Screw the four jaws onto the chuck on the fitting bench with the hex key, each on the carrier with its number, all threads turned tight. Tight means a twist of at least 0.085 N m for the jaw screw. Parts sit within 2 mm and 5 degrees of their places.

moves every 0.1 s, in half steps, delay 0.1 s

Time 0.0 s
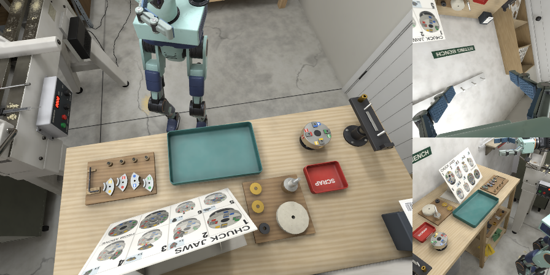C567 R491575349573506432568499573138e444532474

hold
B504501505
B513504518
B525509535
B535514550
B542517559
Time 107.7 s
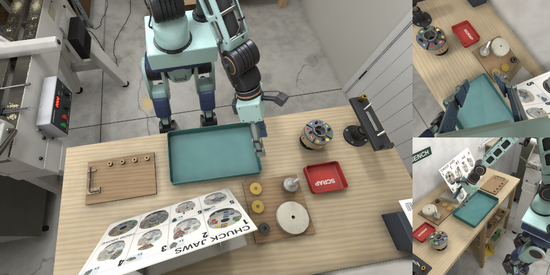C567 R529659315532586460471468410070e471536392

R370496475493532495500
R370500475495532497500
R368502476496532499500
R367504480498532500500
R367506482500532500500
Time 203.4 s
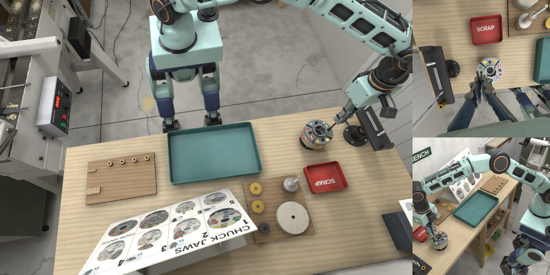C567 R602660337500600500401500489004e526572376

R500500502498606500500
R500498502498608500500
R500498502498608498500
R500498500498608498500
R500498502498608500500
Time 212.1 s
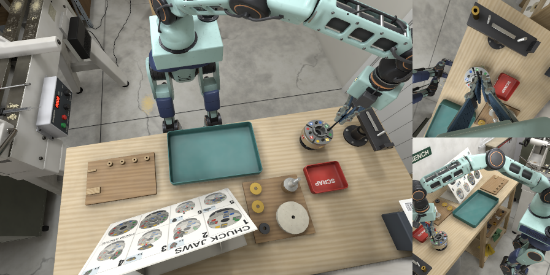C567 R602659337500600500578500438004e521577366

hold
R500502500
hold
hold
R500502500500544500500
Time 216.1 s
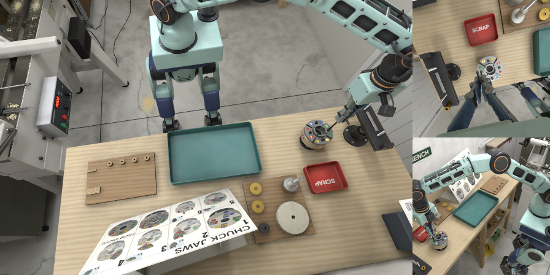C567 R602658337500600500408500461004e525572375

R500500500502390500500
R500502500500390502500
R500502500500390502500
R500500500500390502500
R500500498502390500500e488510478
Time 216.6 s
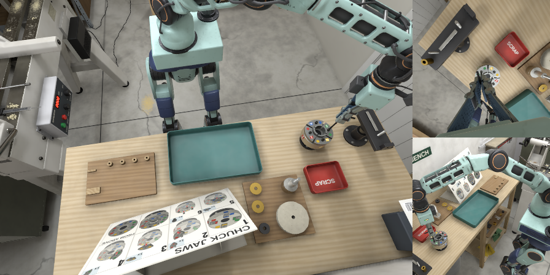C567 R602658337499600500487500401004e523574371

R500500500502390500500
R500500500502390500500
R500500500500398500500
R500504500500436500500
R500510500500478500500
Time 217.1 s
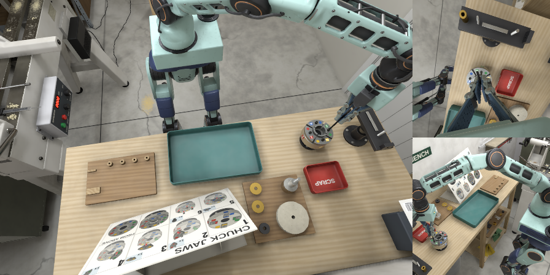C567 R602658337500600500575500434004e521576366

R500512500
R498510500
R500506500500500500500
R500502500
hold
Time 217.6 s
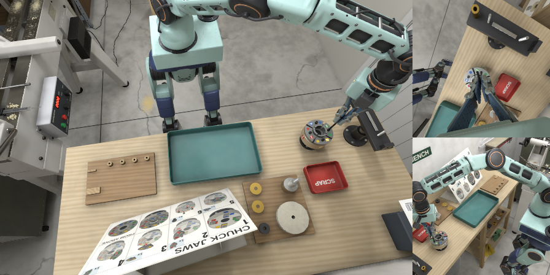C567 R602660337500600500578500437004e521577366

hold
R500502500500542500500
R500502500500586500500
R500502500500602500500
R500502502498602500500
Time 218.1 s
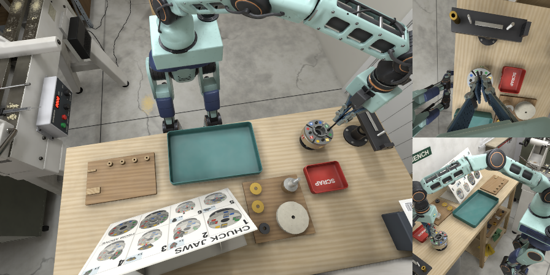C567 R602660337500600501546500411004e521576367

R500502502498602500500e506496511
R500502500500602500500
R500500500500602500500
R500500500500600500500
R500500502498600500500
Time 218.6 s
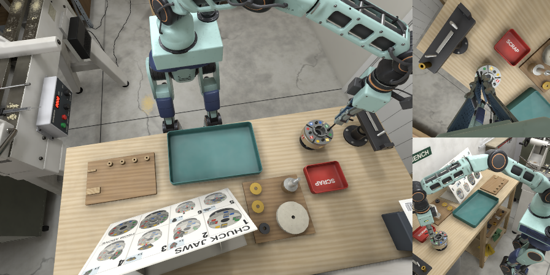C567 R602660337500600500444500417004e524574372

R500500500498602500500
R500500500500602500500
R500500500500602500500
R500500502498600500500
R500500502498600500500
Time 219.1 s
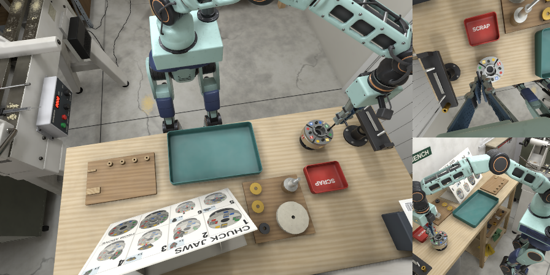C567 R602660337500600501400500498004e526573377

R500500502498602498500
R500500502498602498500
R500500500500602500500
R500500500500602500500
R500500502500602500500
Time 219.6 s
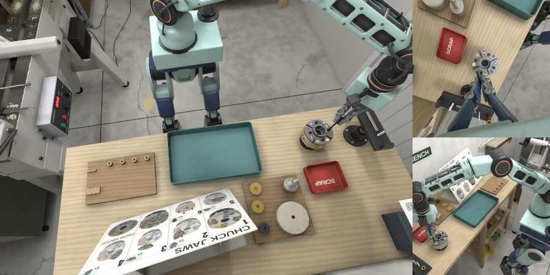C567 R602660337500600501442499582004e529572381

R500498502498596500500
R500498502498560500500
hold
hold
hold
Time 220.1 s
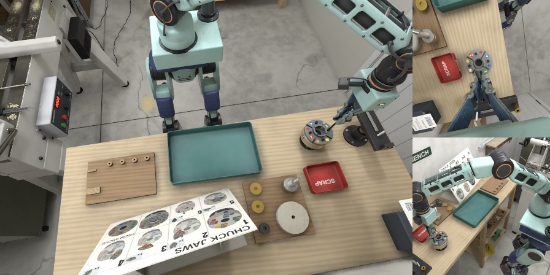C567 R602660337500600500484500599004e530572384

R500500500500478500500
R500498500500458500500
R500488500500468500500
R500480500502482500500
R500482500502454500500
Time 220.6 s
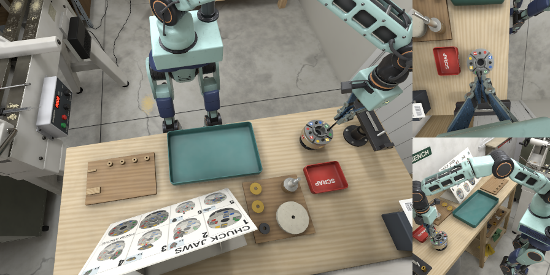C567 R602658337500600500463500593004e530571383

R498490498500414502500
R496492501500398502500e484496480
R496492503502394500500
R493492505502394500500
R489494506500392502500
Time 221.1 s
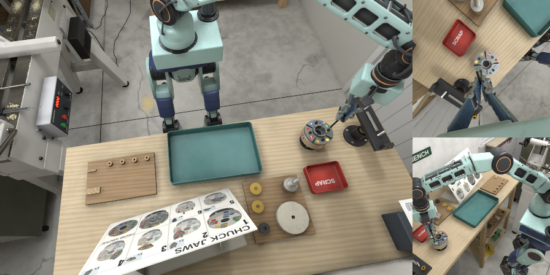C567 R601655338500600500403500525004e525569379

R487496508500392502500
R486500511502392502500
R486500511502394502500
R486500511502392502500
R484500511502392502500
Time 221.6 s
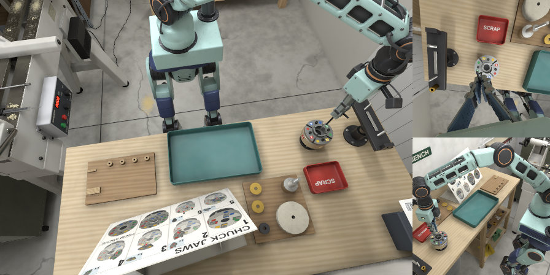C567 R597655340500600500428500431004e520566375

R484500511502394500500
R486500511502394500500
R485500509500394500500e474496478
R489500508500394502500
R489500506500392502500
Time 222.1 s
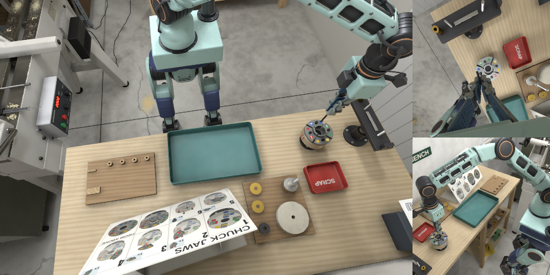C567 R593655343500600500510500401004e514564372

R493500505502392502500
R496500503502392500500
R498502500502392500500
R498502500500394500500
R500500500500394500500
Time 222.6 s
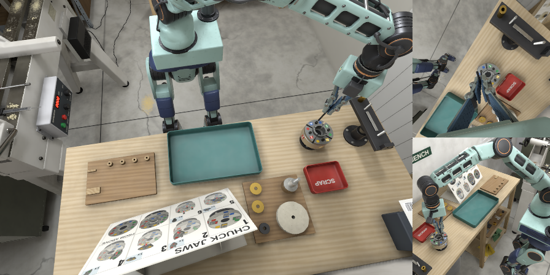C567 R592655344500600501590500457004e510566366

R500500502500392500500e492520475
R500500500500394500500
R500500500500392500500
R500500500500392502500
R500502500500400502500
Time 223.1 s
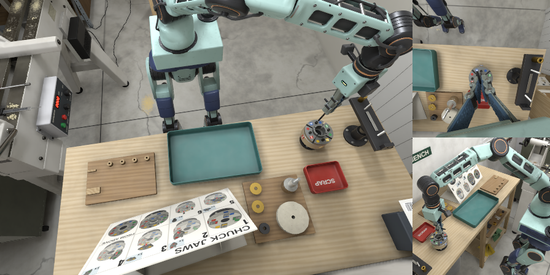C567 R592655344500600500584500555004e507570360

R500502500500438500500
R500500500
R500500502500496500500
hold
R500500500
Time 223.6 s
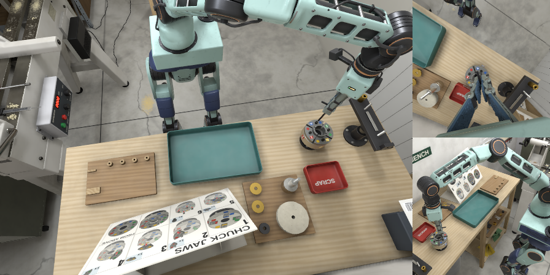C567 R592655344500600500557500582004e507573358

R500500500
R500508500
R500514502
R500514502
R500512500
R500510498
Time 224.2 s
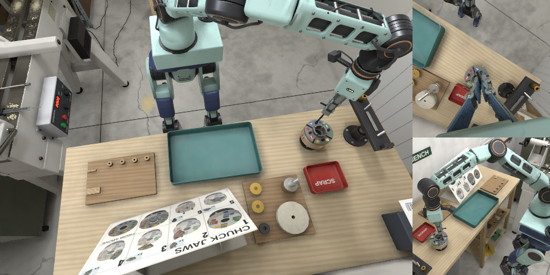C567 R592657344500600500557500582004e507573358

R500510498
R500506500502500500500
hold
hold
hold
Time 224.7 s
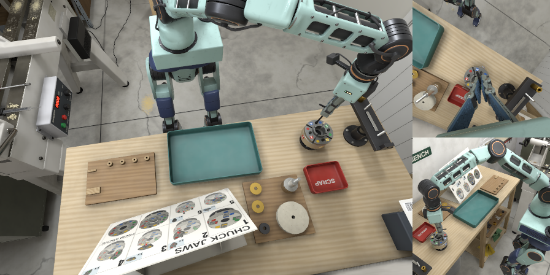C567 R592659344500600500557500582004e507574357

R500502502500546500500e503496504
R500502502500592500500
R500502502500608500500
R500502502500612500500
R500502502500612500500
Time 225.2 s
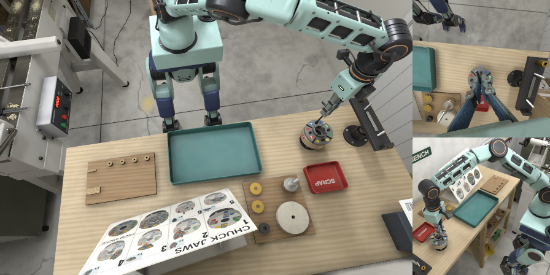C567 R592659344500600500592500540004e508571360

R500502502500610500500
R500502502500608500500
R500502502500610500500
R500500502500610500500e511490516
R500500500500610500500
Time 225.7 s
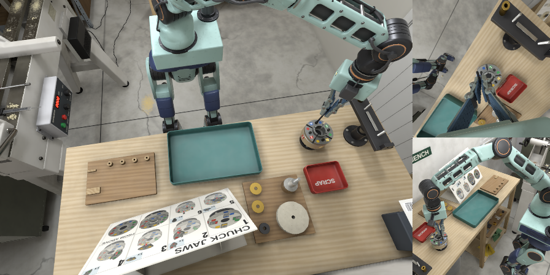C567 R592659344500600500580500441004e511566366

R500500500500610500500
R500500500500610500500
R500500502500610500500
R500500502500610500500
R500500502500610500500
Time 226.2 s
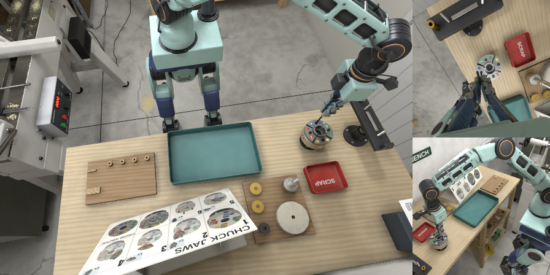C567 R592659344500600500478500402004e514562374

R500500500500610500500
R500500500500610500500
R500500502498610500500
R500500502498610500500
R500500502500610500500
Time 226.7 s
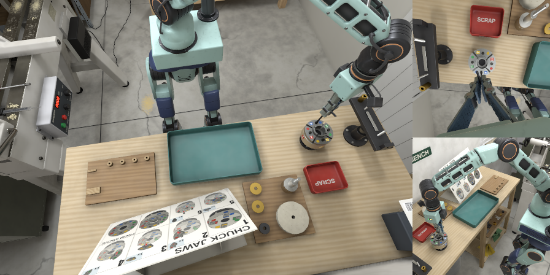C567 R592659344500600500405500470004e518561380

R500498500500610498500
R500498502500600500500
R500490502500554500500
R500484502500500500500
R500486500500446500500
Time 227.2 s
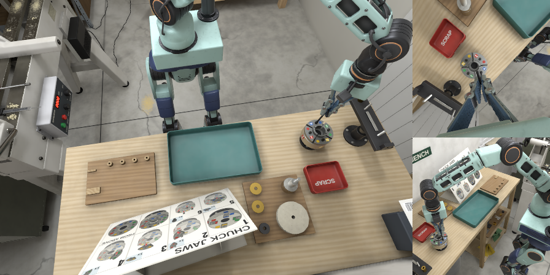C567 R592659344500600500410500545004e520560384

R500496498500408500500e485504474
R500502498502392502500
R498500498502390502500
R500500500500390500500
R500500500500390500500
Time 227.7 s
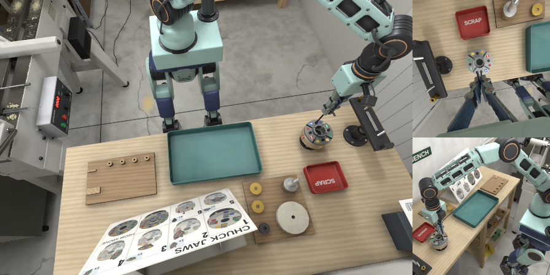C567 R592657344500600501409500458004e516561378

R500500500500390502500
R500500498502390502500
R500502500502390500500
R500500500502390500500
R500500500500390500500
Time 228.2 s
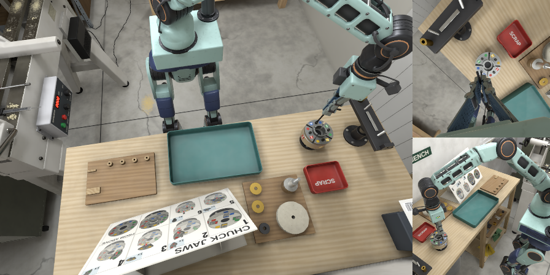C567 R592657344500600501481501402004e514562373

R500500500500390500500
R500502500500392500500e487514472
R500500500500392500500
R500500500500390502500
R500500500502390502500
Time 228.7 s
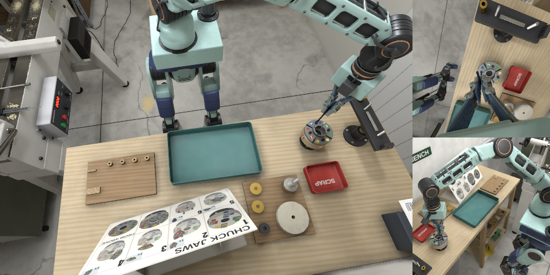C567 R592657344500600500575500434004e510566367

R500500500502390500500
R500502500500390500500
R500500500500390500500
R500502500500398500500e490522475
R500504498500436500500
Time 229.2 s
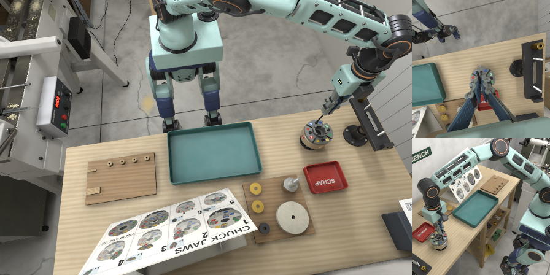C567 R592657344500600500595500533004e508570361

R500508500502478500500
R500510502
R500512500500500500500
hold
hold
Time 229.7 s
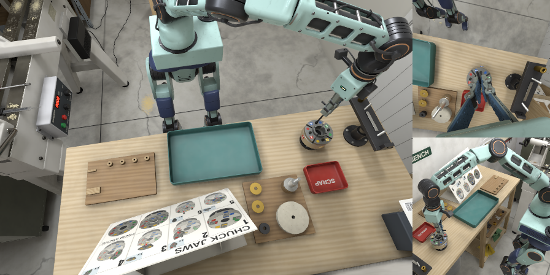C567 R592658344501600500581499558004e507573359

R498504498
R495500497
R497500496500492502500
R500500498500488500500
R500502502500506500500
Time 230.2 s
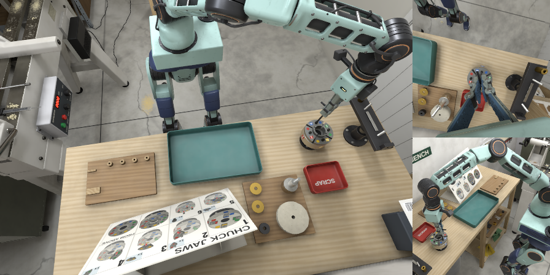C567 R592658344500600501579500561004e507573358

R499502504500522500500
R501506504500512500500
R502508502500494500500
hold
R502510500
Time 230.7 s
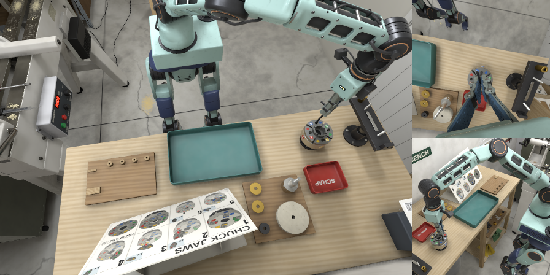C567 R592658344500600500582500557004e507572359

hold
hold
R499490504
R495472509
R495472507
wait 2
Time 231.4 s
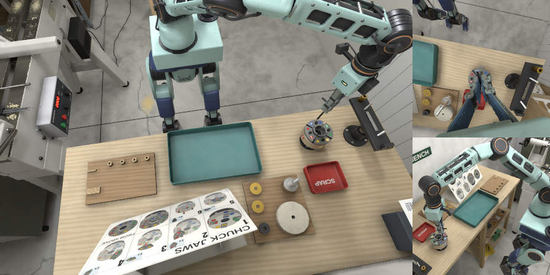C567 R591654345500600500582500558004e506570360

hold
R503510495500488500500
R507522491500480500500
R507522491500486500500
R504512497
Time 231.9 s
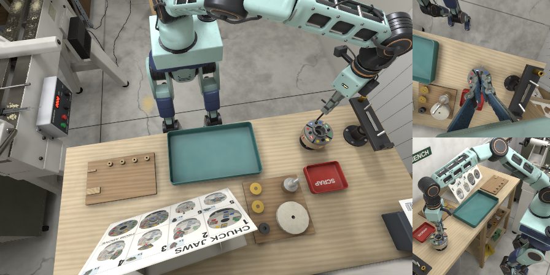C567 R592657344500600501576500565004e507573359

R500510500
R498510500
R500508500
hold
hold
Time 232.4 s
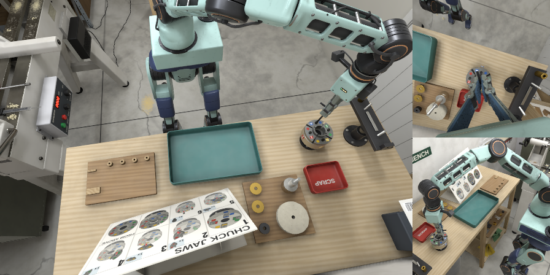C567 R592659344500600500576500565004e507573358

R500504500500546500500
R500502500500594500500
R500502500498610500500
R500502500498612500500
R500502500500610500500
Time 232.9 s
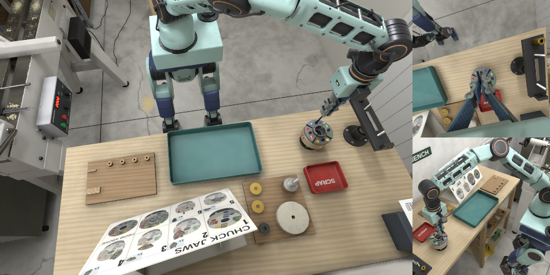C567 R592659344500600500600500506004e509570362

R500502500500612500500e509488517
R500502500498612500500
R500502500498608500500
R500502500500610500500
R500502500500610500500
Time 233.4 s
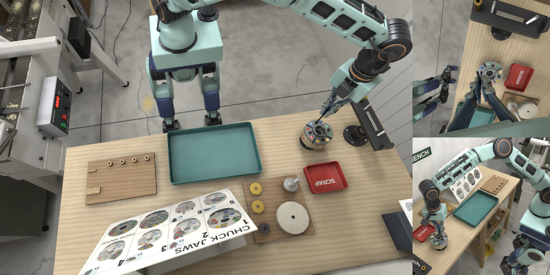C567 R592659344500600500555500417004e511566367

R500502500498612500500
R500502500498610500500
R500500500498610500500
R500500500498610500500
R500500500498610500500
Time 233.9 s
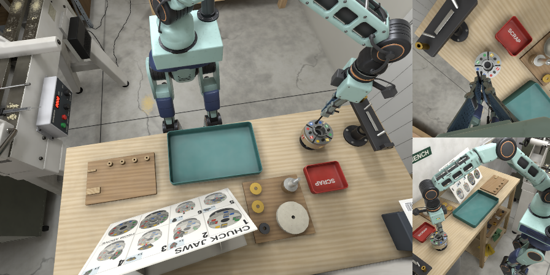C567 R592659344500600500446500416004e516562375

R500500500498610498500
R500500500498612498500
R500500500498610500500
R500500498498608500500
R500500500498610500500e509498517
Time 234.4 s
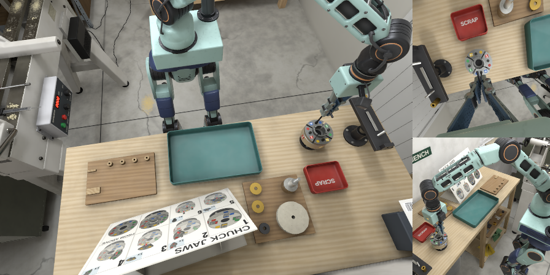C567 R592659344500600500400500495004e519561381

R498500500498610498500
R498498500498600500500
R500490500498554500500
R500484500498498502500
R498488500500446502500
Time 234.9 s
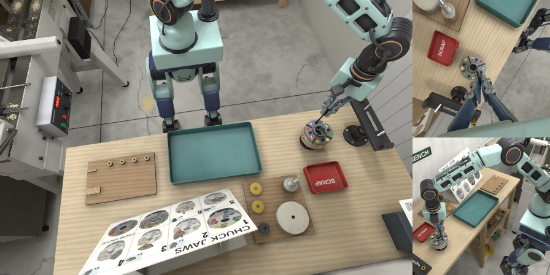C567 R592658344500600500423500564004e521560385

R500498500502408502500
R500502500502392502500
R500500500502392500500
R500500500502390500500
R500500500502390502500
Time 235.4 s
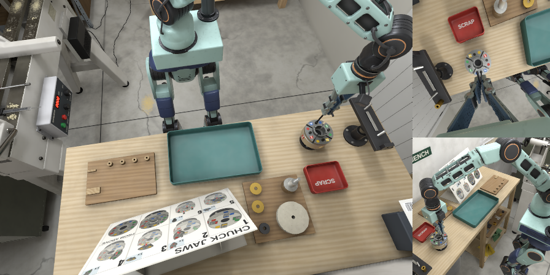C567 R592657344500600500402500481004e518560381

R500500500502392502500
R500500500502390500500
R500500500502390500500
R500500500500390500500
R502500500500390502500
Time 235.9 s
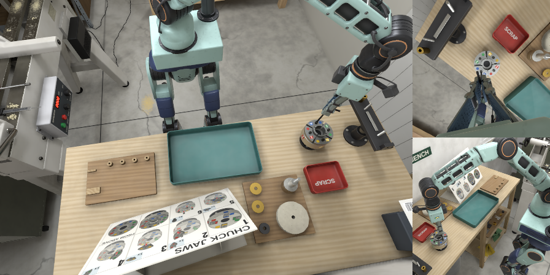C567 R592657344500600500478500403004e514562374

R500500500500390502500
R500502500502390502500e485514472
R500502500502392500500
R500500498502390500500
R500500500500388500500
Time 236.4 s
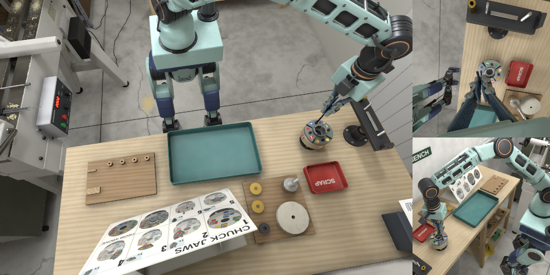C567 R592657344500600500573500431004e511565367

R500500500500388500500
R500500502500390502500
R500502500500392502500e492522475
R502502500500400500500
R500504500502436500500
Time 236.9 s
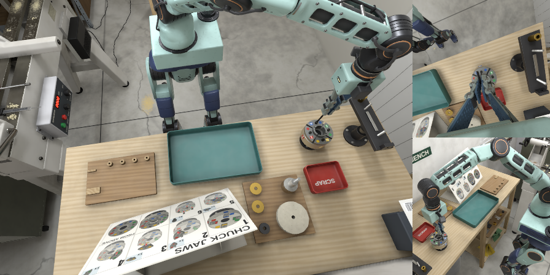C567 R592657344500600500598501518004e509569362

R500508500
R500512500
R500510500500500500500
hold
R500502500
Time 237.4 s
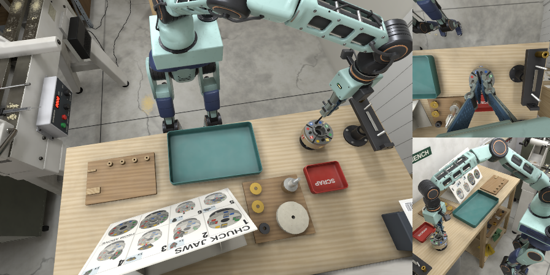C567 R592659344500600500593500536004e508571360

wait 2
R500502500500546500500
R500502500500592500500
R500502502498608500500
R500502502498610500500
R500502500500610500500
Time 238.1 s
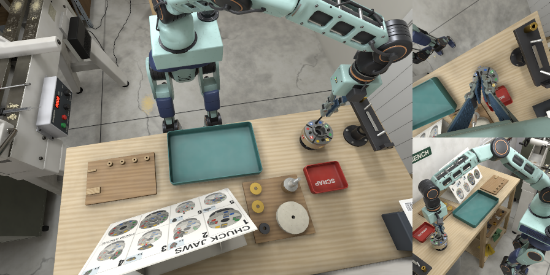C567 R592659344500600500598500482004e510568363

R500502500500610500500
R500502500500610500500
R500502502498612500500
R500502502498612500500e512492520
R500502500498610500500
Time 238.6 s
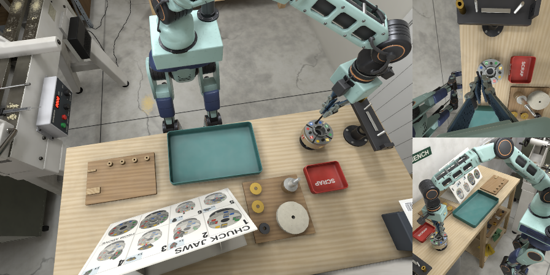C567 R592659344500600500524500403004e513564371

R500500500500610500500
R500500500500610500500
R500500500498610500500
R500500500498610500500
R500500500498610498500
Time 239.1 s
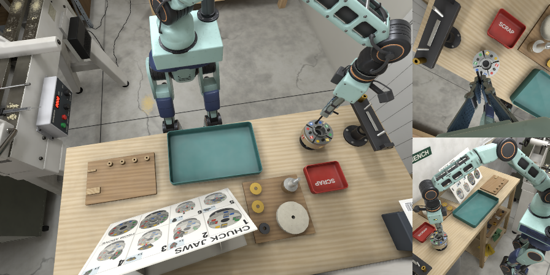C567 R592660344500600500428500431004e517562377

R498500500498610498500
R500500500498610500500
R500500500498610500500
R500500500498610500500
R498500500498610498500
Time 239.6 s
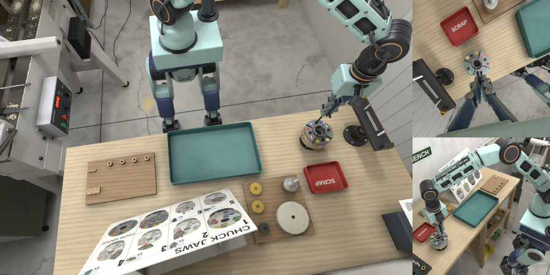C567 R592660344500600500402500517004e520560383

R498500500498610500500
R500498500498602500500
R500490500
R498484500500498500500
R498488500500446502500
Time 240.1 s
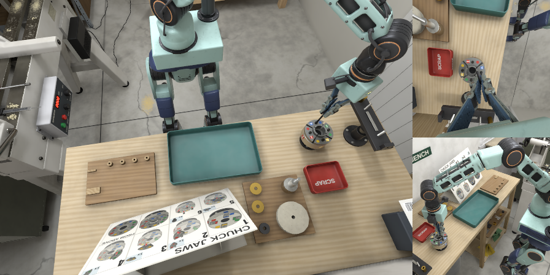C567 R592658344500600500449500586004e522559388

R500496500500408502500
R502500498502392502500
R500500498502390500500e482502468
R500500500502390500500
R500500500502390502500
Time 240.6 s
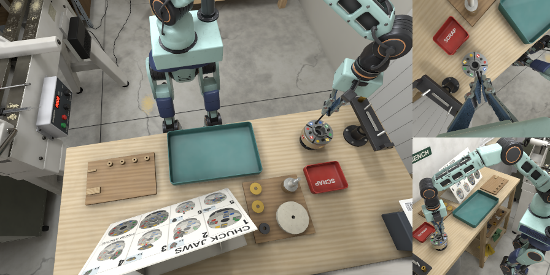C567 R592657344500600500403500525004e519560383

R500502500502392502500
R500502500502392502500
R498500500502390500500
R500498500500390500500
R500500500500390500500
